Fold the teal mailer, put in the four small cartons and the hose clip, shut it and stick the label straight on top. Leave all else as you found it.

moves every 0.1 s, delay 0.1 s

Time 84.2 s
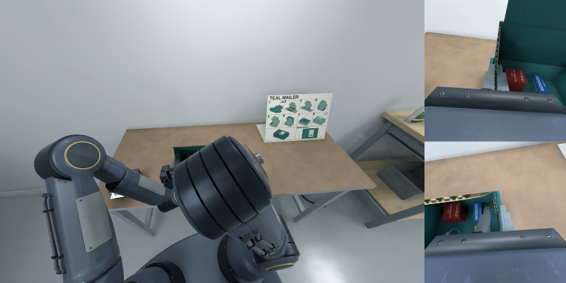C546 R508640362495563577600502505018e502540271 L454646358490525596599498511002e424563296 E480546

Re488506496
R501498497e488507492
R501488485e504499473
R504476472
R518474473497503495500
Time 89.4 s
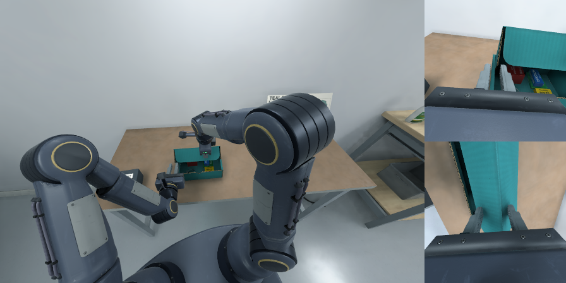C546 R491634361498597526493474596048e525535288 L451643347491524597599498510018e423559293 E480546

R501510491512500500500 L455479499
R501516487518500501500e480499471 L471484499
R501521486522500502500 L488493499
R500523486523500502500
R500521489522500502500
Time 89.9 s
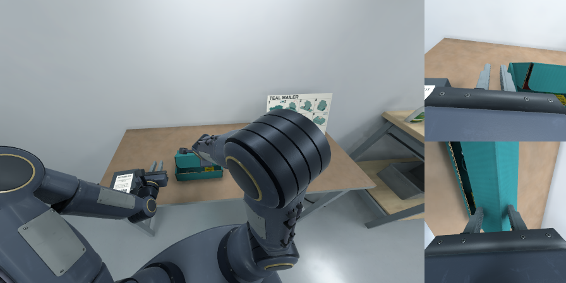C546 R491643356496584554494446584047e511536273 L437636347491524597599498510018e412551278 E480546

R500517491519500501500
R501513494514500501500
R501509496510500501500
R502506496507500501503
R503501489501500500500
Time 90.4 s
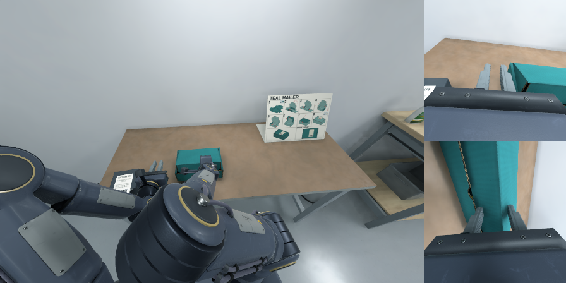C546 R491649353494568573495427568047e486551258 L437636347490524597599498510018e412551278 E480546

R503498483497500499500
R503504484497500500500
R502512489
R501520493
R501522494
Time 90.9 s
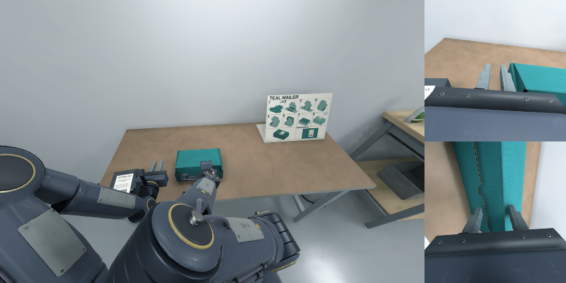C546 R492652347494570571495429570051e487551255 L437636347490524597599498510018e412551278 E480546

R501519496
R501515497
R501511498
R501509499
hold
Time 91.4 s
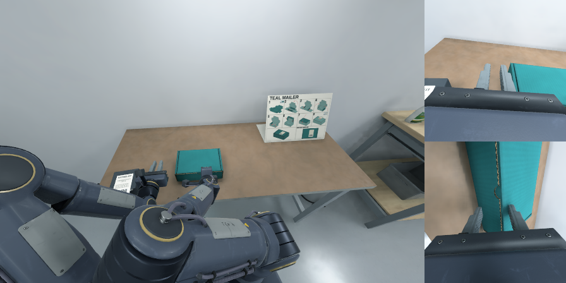C546 R492661346494570571495429570050e478560257 L437636347490524597599498510018e412551278 E480546

hold
hold
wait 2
L502499500
hold
hold
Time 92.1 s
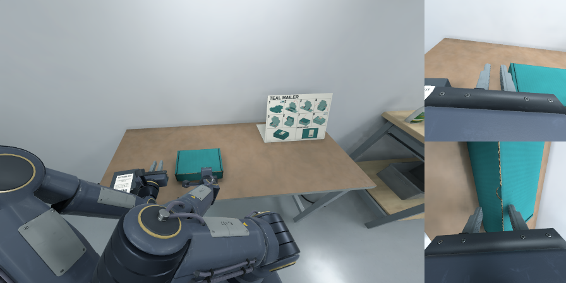C546 R492661346494570571495429570050e477560257 L437636347490524597599498510018e412551278 E480546

hold
E508501
E531504
E564508
E598512
E623515
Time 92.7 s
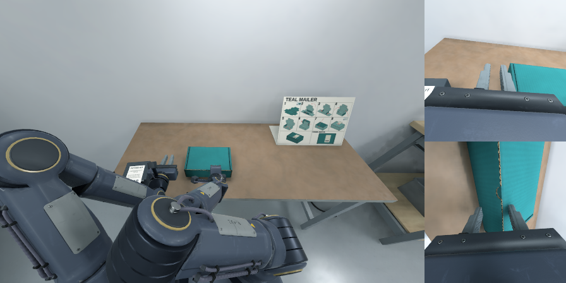C548 R515660345509570571509429570050e483559261 L462636358510524596599498490018e424551295 E492548

E633517
E627516
E604513
E569509
hold
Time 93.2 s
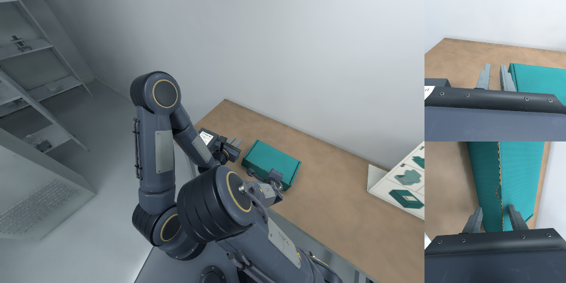C552 R577659317547570553547429553050e503558266 L540634358563524574577498436018e473549327 E526552

hold
hold
hold
hold
hold
R500480499498500501460 L480502503509504508512
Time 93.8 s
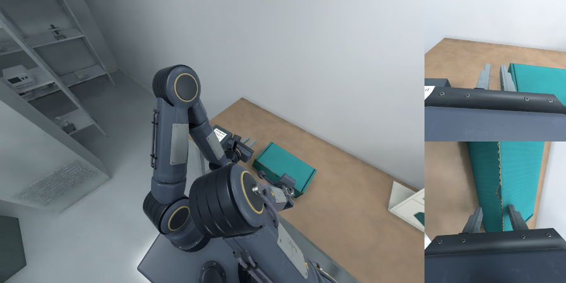C553 R581659313550570551549429550050e505558266 L546634356567524571573498432018e478549329 E529553

R500462500496500503460 L461504508518507515500
R502459503493501508460 L454504509522508517500
R506466506488501512500 L458505509520508516500
R513474514485501515460e588463479 L459505509520508517500
R519480522483500516472e586481499 L455505507522508518500
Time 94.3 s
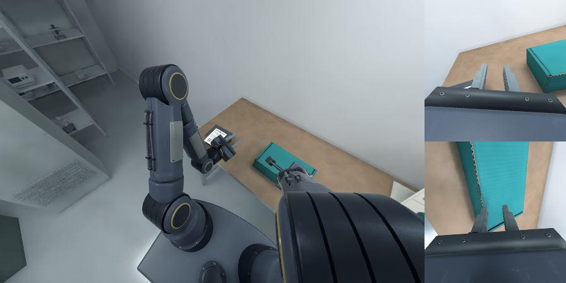C553 R582643315540582540558443558020e526538250 L528637360569520569560536429030e470549330 E529553

R523485528482501517500e575496518 L452506503523509519500
R524486530482501518500e558507530 L451506498523509519500
R524486530482501519500e545516540 L451506491523509519500
R524485530482500520500e537524548 L452507484523509519500
R519488524485500516500 L454510481524510519500e475517513
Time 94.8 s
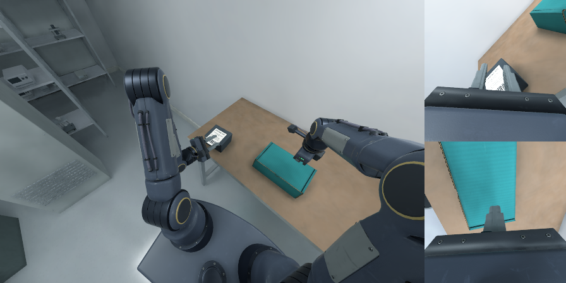C553 R594635330512599510570485569000e561536259 L503640359574517565530578445030e458552333 E529553

R511493513492500509500 L455514481524510520500
R502498502498500503500 L465519491523509519500
L483525508523509518500
L498524518518508514500
L504513513510504507500
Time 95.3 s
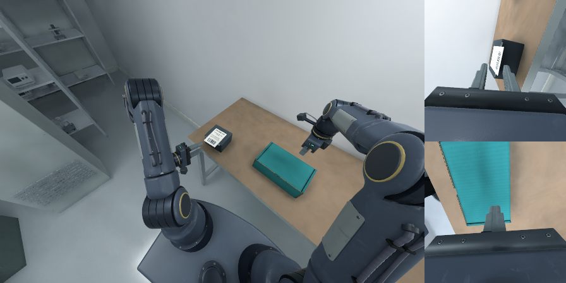C553 R598633335499600500571501570000e568543270 L486650357578517560493598481030e449563341 E529553

L502503503503501503500
hold
hold
L508501505
L516503511
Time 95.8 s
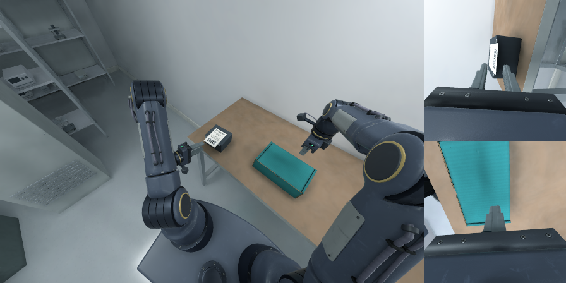C553 R598633335500600500571500570000e568543270 L488652360579518559488598485030e451566344 E529553

L520504513
L518503512
L514502509
L510501506
L505500503
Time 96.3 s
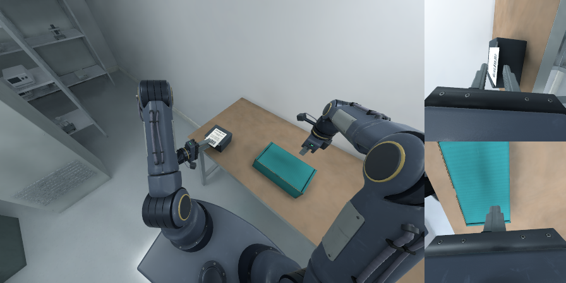C553 R598633335500600500571500570000e568543270 L495654365579518559489598485030e456566345 E529553

hold
hold
L500499498500500500470
hold
hold
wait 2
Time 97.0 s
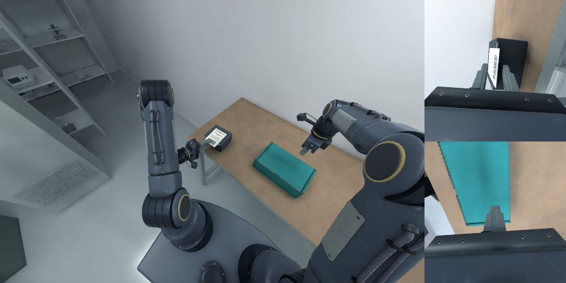C553 R598633335500600500571500570000e568543270 L496654366579518559489598485014e456566345 E529553

hold
hold
hold
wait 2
L500501499
L500496499
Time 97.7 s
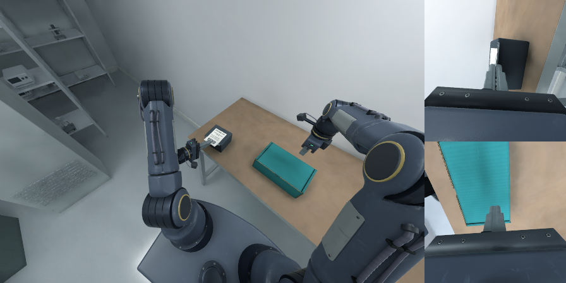C553 R598633335500600500571500570000e568543270 L496653366579517559489598486000e456567345 E529553

L499490498
L498480496
L496473493e498472477
L494470492e496470472
L495472492e494471470
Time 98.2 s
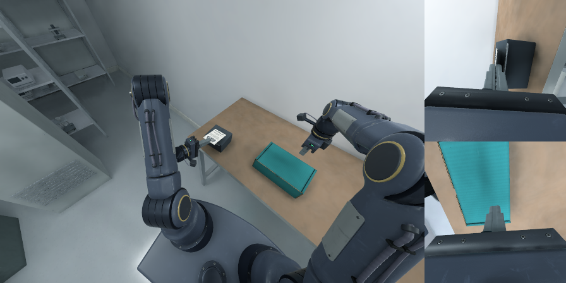C553 R598633335500600500571500570000e568543270 L495645364579518559489598485000e455555335 E529553

L497482494
hold
hold
hold
hold
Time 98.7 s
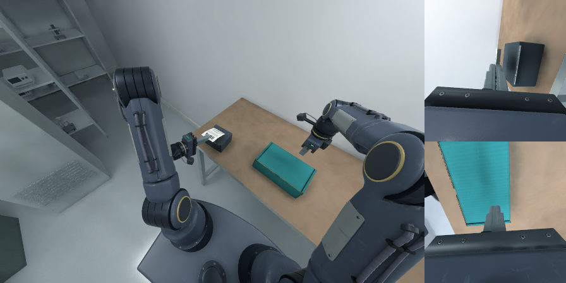C553 R598633335500600500571500570000e568543270 L494639363579518559488598485000e454550330 E529553

E498500
E481501
E452504
E417507
E389509
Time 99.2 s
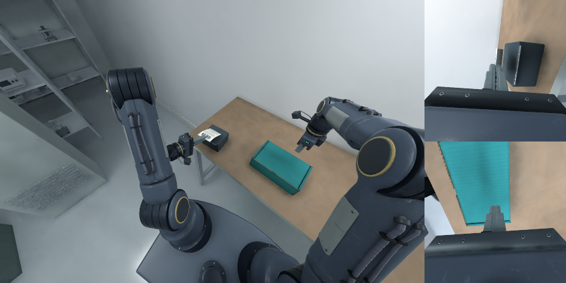C553 R591633341500600500567500575000e565543274 L486639363575518564490598485000e448550327 E525553

E376510
E381509
E406507
E441505
hold
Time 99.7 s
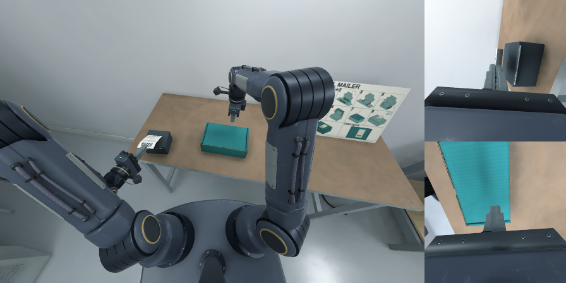C555 R518632374500600500515500599000e532542304 L417638335528518594500598481000e405550285 E493556

hold
hold
hold
hold
hold
L520499509500501500500
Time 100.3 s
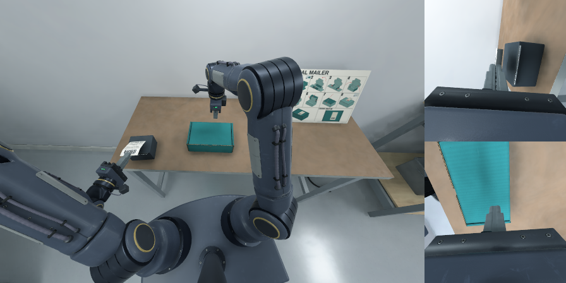C556 R503632376500600500505500600000e525542307 L407638326518518597501598481000e400549275 E487556

L539499519500502500500
L550499523500502500500
L551499522500502500500
L551499520500502500500
L550499518500502500500
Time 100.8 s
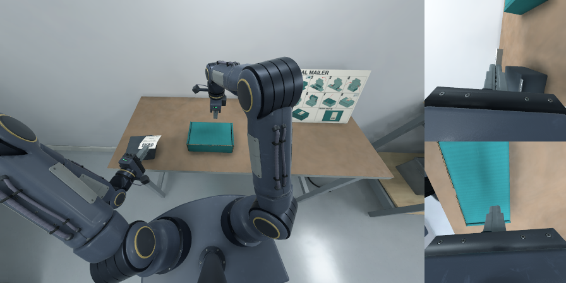C556 R503632376500600500505500600000e525542307 L430638337522518596501598482000e408550284 E487556

L551499517500503500500
L552499516
L552499515500502500500
L553499515500502500500
L551498514501502500500
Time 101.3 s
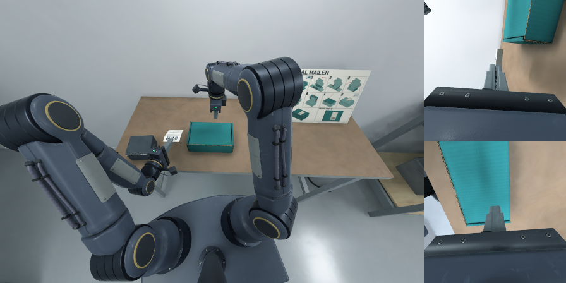C556 R503632376500600500505500600000e525542307 L456638346526518595500598481000e423551296 E487556

L551499513501503500500
L552499513500503500500
L553499513
L553499512500502500500
L552500510500502500500
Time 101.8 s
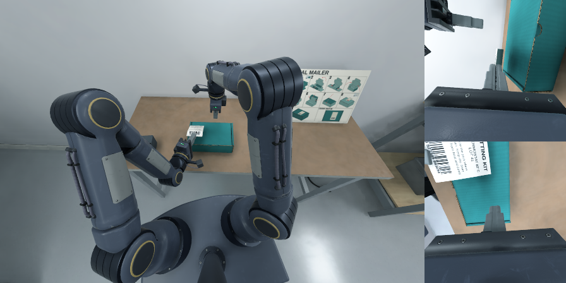C556 R503632376500600500505500600000e524542307 L483638354529518594499598482000e442553302 E487556

L551500510
L550500510
L531499505
R500501499 L513499501
R498511500
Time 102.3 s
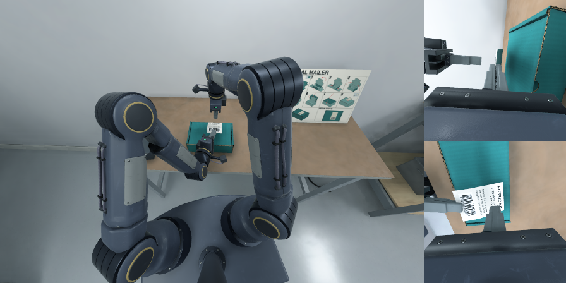C556 R503632376500600500505500600000e524542307 L502638357530518594499598482000e454555303 E487556

R498520500
R499516500
R500506499
hold
hold
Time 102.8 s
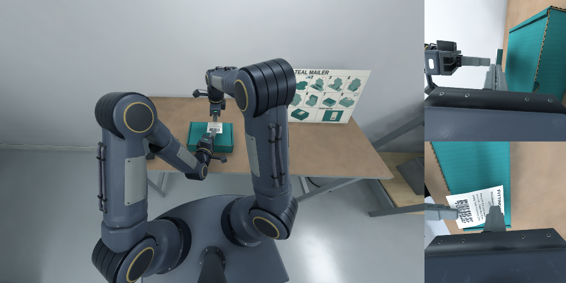C556 R503638376500600500505500600000e523543309 L502638358530518594499598482000e454555303 E487556

hold
hold
R499499499 L499500499
L498500499
hold
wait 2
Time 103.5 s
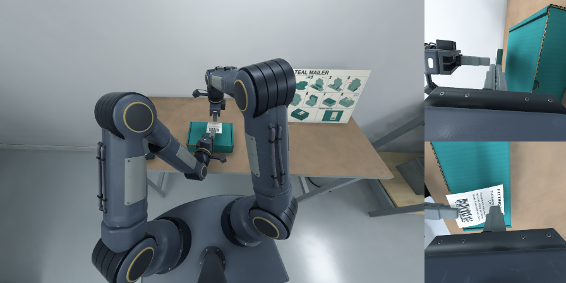C556 R503638376500600500505500600000e523543309 L501638358530518594499598482000e454555304 E487556

R500503495501500499500 L501509498499501500500
R501508490 L502520497497501500500
R501512487 L501523496493501501500
R500515486 L501519495490500501500
R499517486 L500513495490500500500
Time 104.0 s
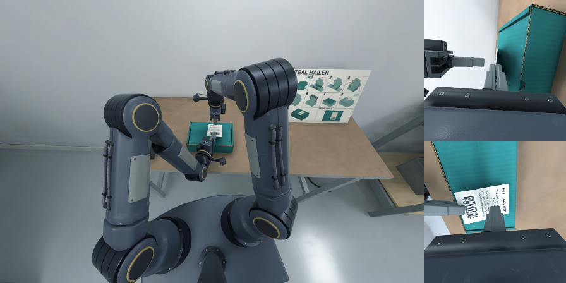C556 R503643372501600500505500600000e523542308 L502646357531526591498596473000e455558306 E487556

R499519487 L500510495492500500500
R500519492 L499506497
R500519496
R500516498
R500512499
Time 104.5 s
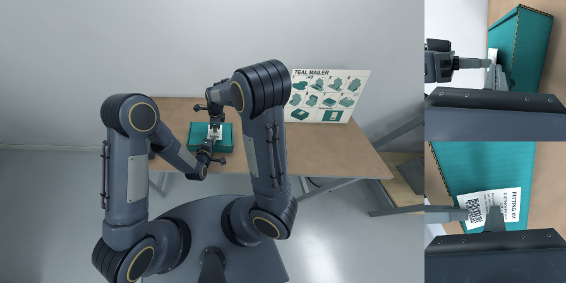C556 R503652368501600500505500600000e521544309 L502649356531532589498594466000e454558306 E487556

R500507499 L500498499500500500500
L500497499500500500510
R500505499500500500500 L500495499
L500494499
hold
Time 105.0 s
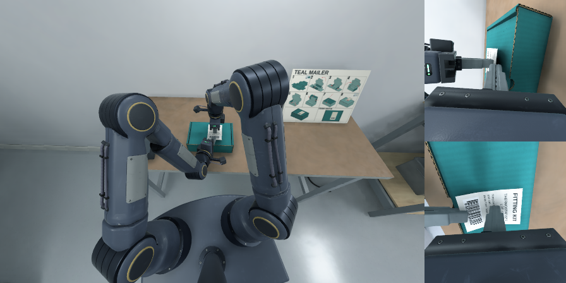C556 R503653369500600500505500600000e521545311 L502649356531534589498594465009e454557305 E487556

R500503499 L499497495
R500497498 L494492479e495494495
R500492496501500500540 L488484463
R499491495503500500540 L486470460
R499493495504500500540 L488460464
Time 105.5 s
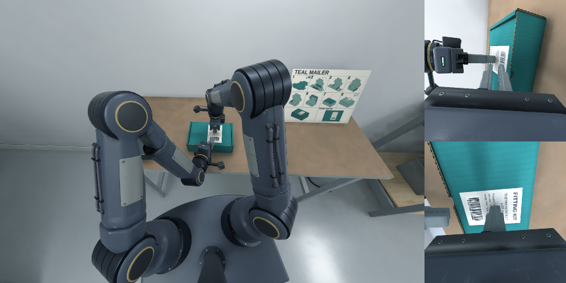C556 R503652367500600501505499600000e522544309 L499644347531533589498594466011e452554302 E487556

R499496497503500500540 L493470478
R500499499502500500540 L497487491
R500500500501500500540
R501500500500500500528
R500502499
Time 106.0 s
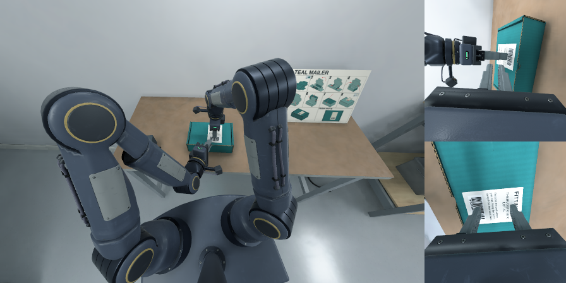C556 R503651367500600505505495600070e522542307 L496635340531533589498594466011e447543291 E487556

R500505499
R500508499e493504503
R500508499
R500505499
hold
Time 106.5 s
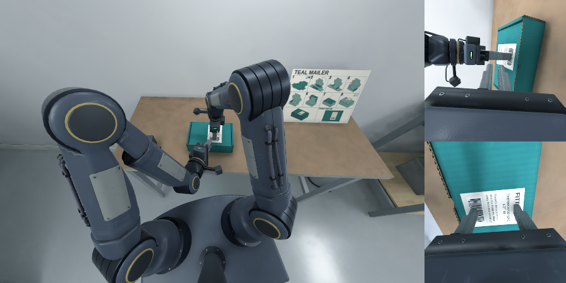C556 R503654367500600504505496600070e520543308 L496635340531533589498594466011e448543291 E487556

hold
R503483497
R509464495
R523459490
R539470485
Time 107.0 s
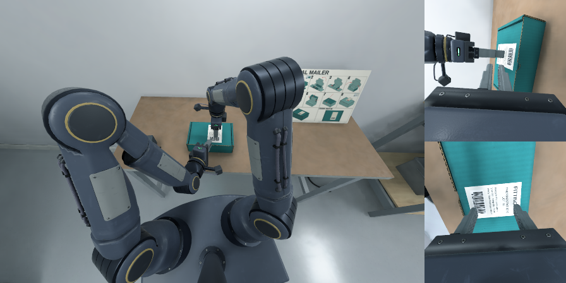C556 R507643365500600505505495600070e527538302 L496635340531533589498594466011e448543291 E487556

R548481482
R550485481
R551487480500500499500
R547488481e532493478
R530493487
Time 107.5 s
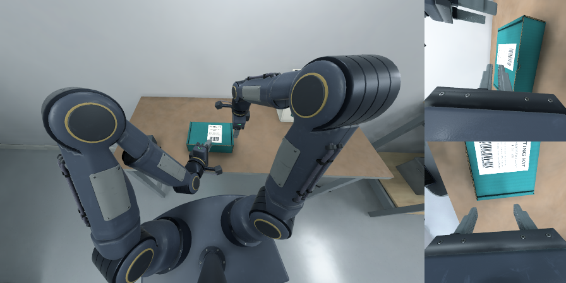C556 R529636357500600505505495600070e543533293 L496635340531533589498594466011e447543291 E487556

R511497495
hold
hold
L482496500500500500540
R499499498 L464493501500500500540
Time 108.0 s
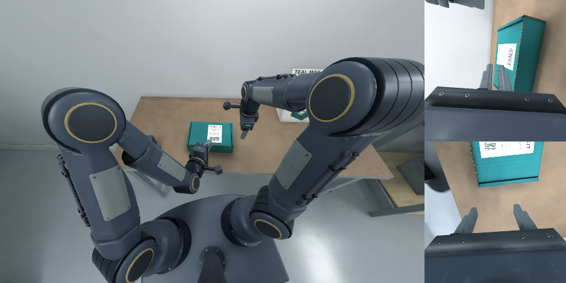C556 R534634355501600505505495600070e547532289 L494634340531533589498594466011e445543290 E487556

L454491501500500500540
L454491501500500500540
L456491502500500500540
L458492502501500500530
L472495500
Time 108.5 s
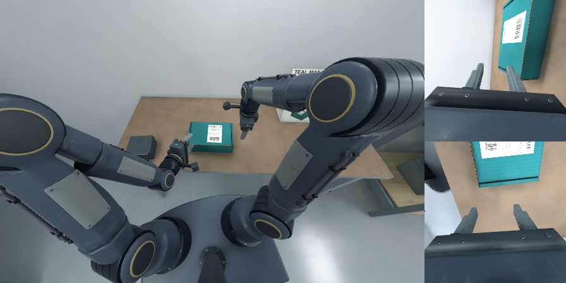C556 R534634355501600505505495600070e548532289 L473630341531533589498594466052e429539280 E487556

L490498499500500500500
hold
hold
hold
hold
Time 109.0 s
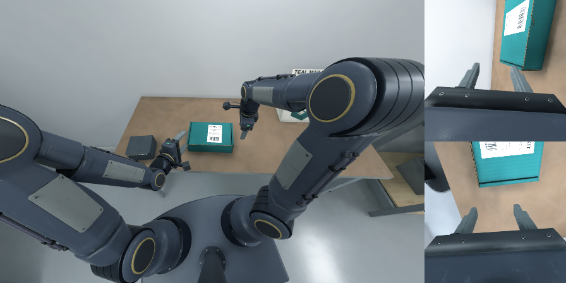C556 R534634355501600505505495600070e548532289 L469630341531533589498594466060e423538275 E487556

hold
hold
hold
hold
hold
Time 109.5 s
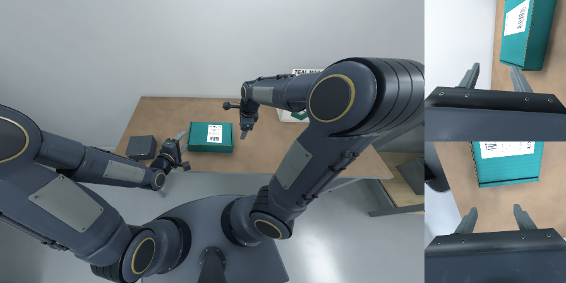C556 R534634355501600505505495600070e548532289 L469629341531533589498594466060e423538276 E487556

done
